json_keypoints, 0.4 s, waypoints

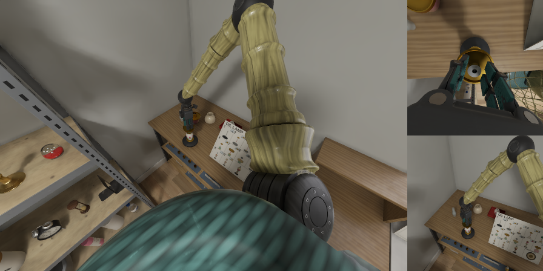R 711 -390 188, 0 0 -100, -98 21 0, 37. Base. Head -39 50. Camera 111 -49 877, 50 -40 -76, -62 -78 0
{"arm": {"points": [710.7, -390.4, 308.1, 738.7, -396.2, 188.2, 683.2, -384.3, 188.1]}, "base": [0.0, 0.0, 0.000], "head": [-0.673, 0.868]}

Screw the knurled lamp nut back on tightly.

{"arm": {"points": [710.8, -391.5, 308.2, 733.5, -374.3, 188.2, 687.9, -408.2, 188.2]}, "head": [-0.672, 0.867]}
